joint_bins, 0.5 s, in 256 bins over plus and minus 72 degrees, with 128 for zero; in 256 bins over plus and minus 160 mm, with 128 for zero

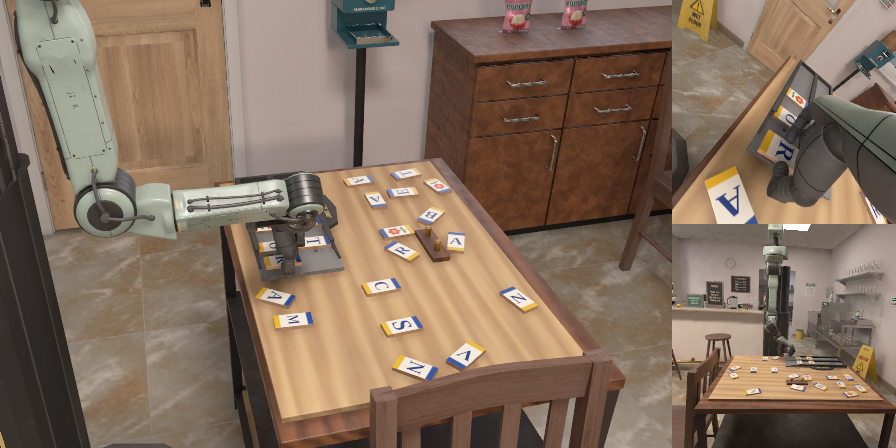R joints -12 -2 94 37 -91 -89, 391 195 48, 0 1 -100, -21 98 1, 18, tips 22 30 128, 23 82 130, 8 54 76, -14 51 68. Torso joints 799. Base. Camera 470 -1107 944, 2 85 -52, 100 -1 1

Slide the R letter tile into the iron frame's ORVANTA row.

126 129 127 128 128 128 7 128 128 128 128 128 128 128 128 128 128 128 128 128 128 128 128
